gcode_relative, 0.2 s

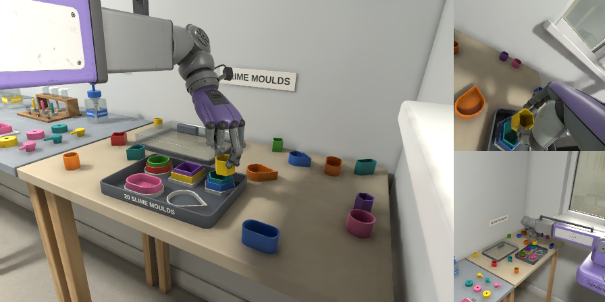R 619 -84 81, 0 -1 -100, -42 -91 1, 33, tips 15 21 122, 24 69 123, 6 70 123, -8 29 68, -17 31 59. Base. Camera 183 -323 293, 82 44 -37, 49 -87 3

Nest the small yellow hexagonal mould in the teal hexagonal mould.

G91 G1 X4.1 Y9.3 Z-4.6 A-0.1 B0.0 C0.2 S18.4
